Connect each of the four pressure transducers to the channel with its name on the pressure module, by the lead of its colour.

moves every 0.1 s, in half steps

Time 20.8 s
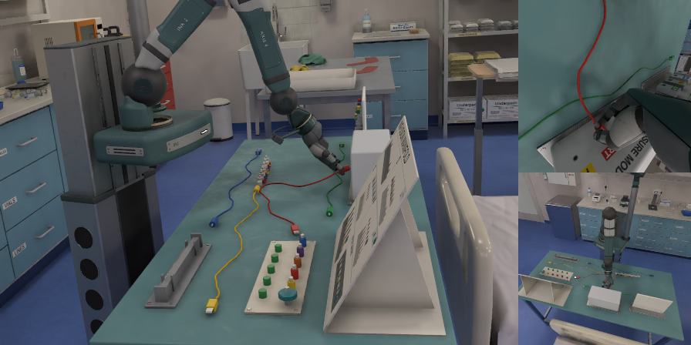C517 R546618648561558447518555582002t514535623i517558625m506545562e481487649

hold
hold
R502498501
R493500503
R489500503t507526489i503474488
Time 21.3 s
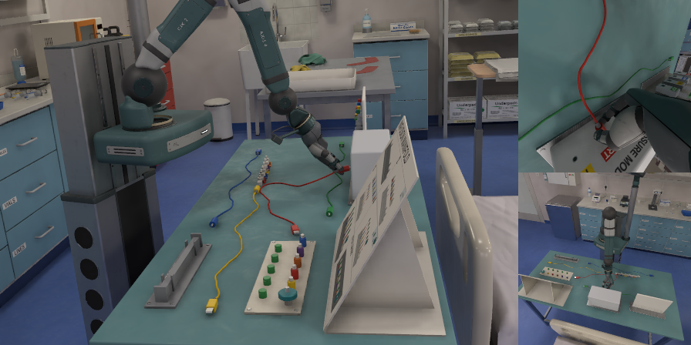C517 R545618648562558447519554582002t513535623i517558625m506545562e480487650

R487500502
R487500502
R490500501
R493500500
Rt505520493i502481492
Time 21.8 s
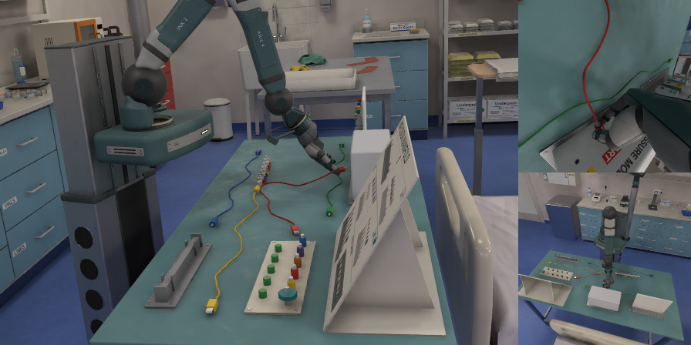C517 R543618649562559447519554582002t516534624i517559625m506545562e479486650

R497500501t504512496i500488495
R497500501500500500500t503511497i500489496
hold
hold
hold
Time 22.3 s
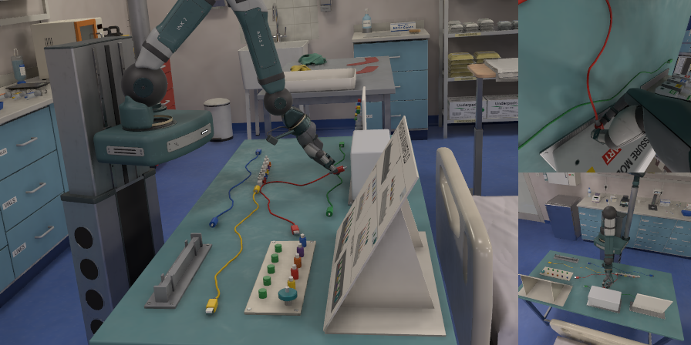C517 R542618649562559448519554582004t519534624i516559625m506545562e479486650

R510498499495498532500
R517496499490498562500t500512496i502489496
R517492499492498551500t499515495i502486495
R513496498t500517494i503483494
R508498498500500504500t500520492i503480492
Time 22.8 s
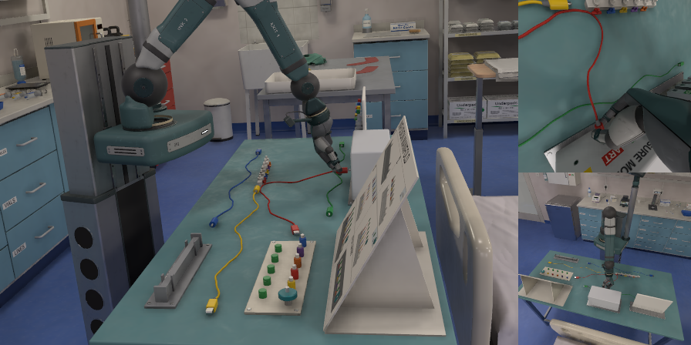C517 R545618648543572445500561579003t518534624i516559625m506545562e480486650

R508500498t500514495i502486495
R510500499t499511496i502489496
R508500498i502488496
R508500498t499513496i502487495
R508500498500500500500t499515495i503484494
